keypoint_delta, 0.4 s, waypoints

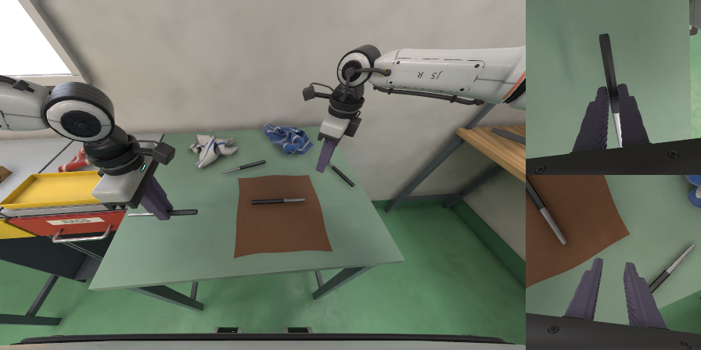R 180 368 375, 0 100 0, 55 0 83, 29. L -238 376 219, 0 100 1, 5 1 -100, 14. Base. Head 0 48. Camera 1313, 0 74 67, 100 0 0

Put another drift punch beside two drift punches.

R550506529493499509511499493 L500499500500500513501500486 B500500500
